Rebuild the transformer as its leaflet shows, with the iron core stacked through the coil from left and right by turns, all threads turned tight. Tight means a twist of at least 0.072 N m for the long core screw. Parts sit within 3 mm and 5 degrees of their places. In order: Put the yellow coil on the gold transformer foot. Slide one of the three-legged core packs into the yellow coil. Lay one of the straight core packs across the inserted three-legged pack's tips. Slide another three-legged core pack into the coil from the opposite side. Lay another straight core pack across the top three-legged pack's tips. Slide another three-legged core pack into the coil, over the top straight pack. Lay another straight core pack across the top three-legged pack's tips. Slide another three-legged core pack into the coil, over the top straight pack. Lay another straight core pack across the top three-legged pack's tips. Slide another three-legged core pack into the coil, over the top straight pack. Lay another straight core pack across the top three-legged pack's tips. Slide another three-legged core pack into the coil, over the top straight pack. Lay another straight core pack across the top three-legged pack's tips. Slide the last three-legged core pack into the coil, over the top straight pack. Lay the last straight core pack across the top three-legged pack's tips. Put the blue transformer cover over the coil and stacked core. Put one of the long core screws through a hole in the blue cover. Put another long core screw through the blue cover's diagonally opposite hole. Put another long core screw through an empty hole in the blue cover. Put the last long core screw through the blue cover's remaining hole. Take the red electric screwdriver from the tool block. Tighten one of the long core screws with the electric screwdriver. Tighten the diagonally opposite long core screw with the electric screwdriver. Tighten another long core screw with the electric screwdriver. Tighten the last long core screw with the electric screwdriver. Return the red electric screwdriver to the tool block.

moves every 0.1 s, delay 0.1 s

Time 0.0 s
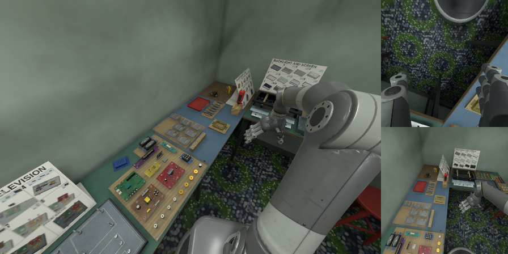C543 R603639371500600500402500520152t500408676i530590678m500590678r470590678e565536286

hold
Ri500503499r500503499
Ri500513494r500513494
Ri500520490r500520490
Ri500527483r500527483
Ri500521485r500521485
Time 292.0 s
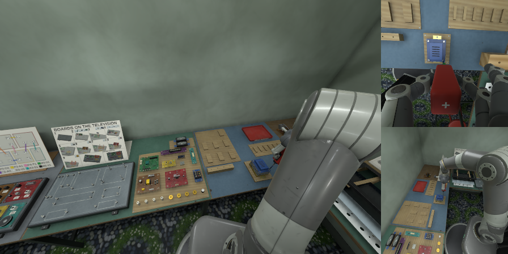C543 R625650351502600501598498517035t500469675i530595676m500528678r470595676e560536289

hold
hold
hold
hold
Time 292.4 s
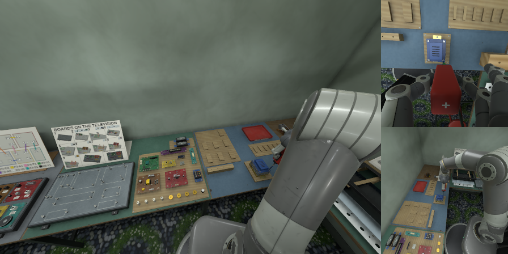C543 R625650351502600501598498517035t500469675i530595676m500528678r470595676e560536290

hold
R499504500
hold
R500504499
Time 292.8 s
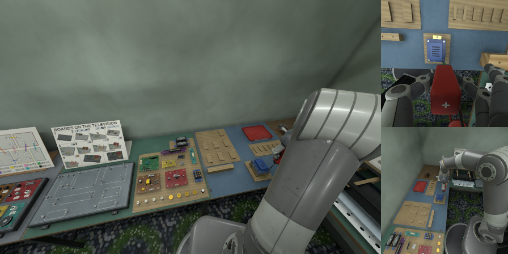C543 R625650351502600501598498517035t500469675i530595676m500528678r470595676e560536290

hold
R500504499
hold
hold
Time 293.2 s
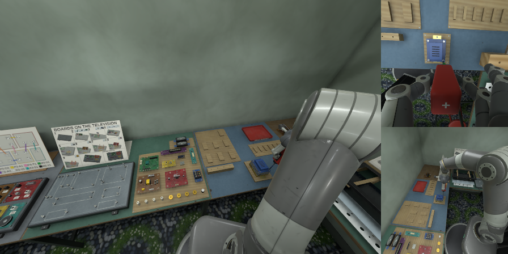C543 R625650351502600501598498517035t500469675i530595676m500528678r470595676e560536290

hold
hold
hold
hold
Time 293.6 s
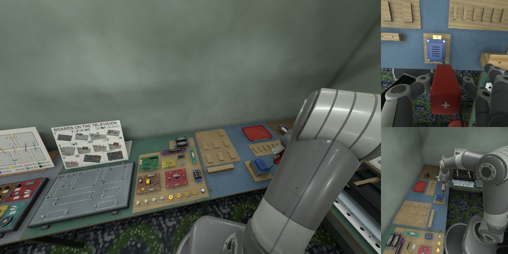C543 R625650351502600501598498517035t500469675i530595676m500528678r470595676e560536290

R500504500
hold
hold
hold
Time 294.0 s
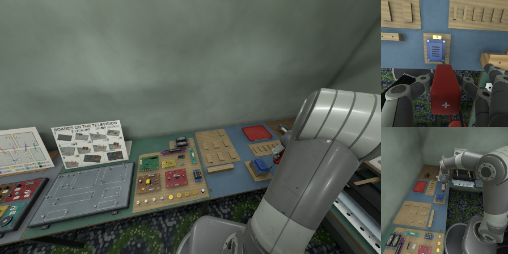C543 R625650351502600501598498518035t500469675i530595676m500528678r470595676e560536290

hold
hold
hold
hold
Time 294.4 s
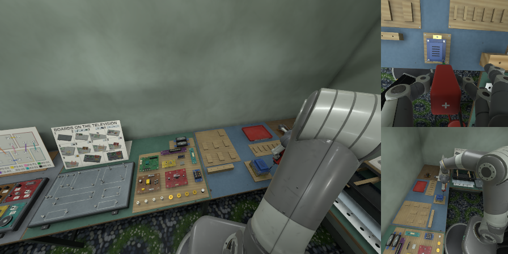C543 R625650351502600501598498518035t500469675i530595676m500528678r470595676e560536290

hold
Rt500525492m500461482
hold
hold
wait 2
